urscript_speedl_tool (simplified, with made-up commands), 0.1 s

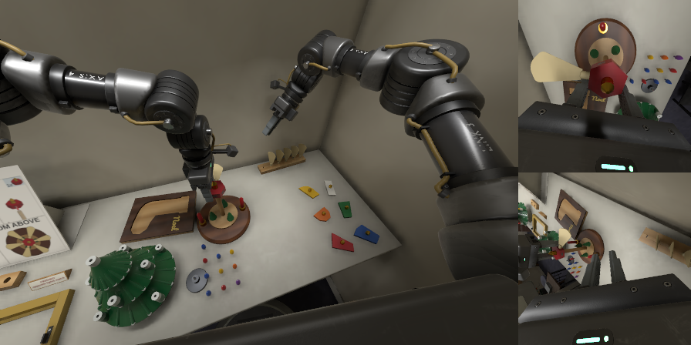R 30 356 528, -56 80 -21, 42 49 77, 18. L -150 424 317, 0 100 0, 10 0 -99, 51. Base. Camera 608, 0 74 68, 100 0 0

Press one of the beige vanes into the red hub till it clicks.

right: speedl(in_tool([-0.042, 0.136, 0.098, -0.72, -0.24, 0.01]), a=5)
right: rq_move(214)
left: speedl(in_tool([0.000, 0.007, 0.000, 0.00, 0.00, -0.40]), a=5)
left: rq_move(158)
set_base([0.000, 0.000, 0.00])
